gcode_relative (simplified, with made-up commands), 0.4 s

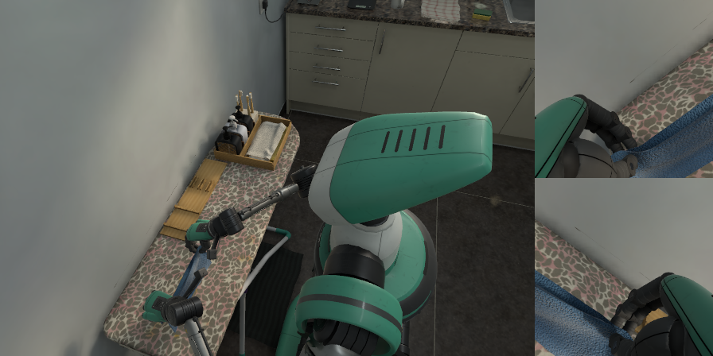R 491 10 921, 11 5 -99, 99 2 11, 4, tips 17 41 123, 24 60 125, 6 59 125, -10 43 56, -22 42 51. L 502 211 921, 11 -5 -99, -99 9 -11, 2, tips 17 -42 122, 23 -60 126, 6 -58 125, -10 -43 56, -22 -42 51. Base. Camera 78 444 1903, 23 -61 -76, -95 -30 -5

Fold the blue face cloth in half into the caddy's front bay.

T1 G91 G1 X0.7 Y-3.3 Z15.5 A0.0 B-1.6 C1.0 S0.0
T1 M100 (index) -0.3 -0.9 0.1
T1 M100 (middle) -0.2 -1.0 -0.2
T2 G91 G1 X-2.7 Y-2.7 Z15.3 A-0.1 B-1.8 C1.0 S0.0
